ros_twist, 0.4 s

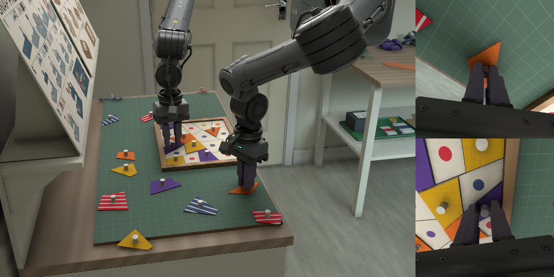R 473 30 886, 0 0 -100, 99 15 0, 22. L 313 276 880, 0 0 -100, 50 -86 0, 10. Base. Camera 574 1246 1499, -15 -88 -44, -99 17 -1

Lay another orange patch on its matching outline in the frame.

right_twist: {linear: {x: 0.002, y: 0.000, z: 0.048}, angular: {x: 0.00, y: 0.00, z: 0.00}}
right_gripper: {position: 0.022}
left_twist: {linear: {x: -0.001, y: -0.002, z: 0.076}, angular: {x: 0.00, y: 0.00, z: 0.00}}
left_gripper: {position: 0.001}
cmd_vel: {linear: {x: 0.000, y: 0.000}, angular: {z: 0.000}}
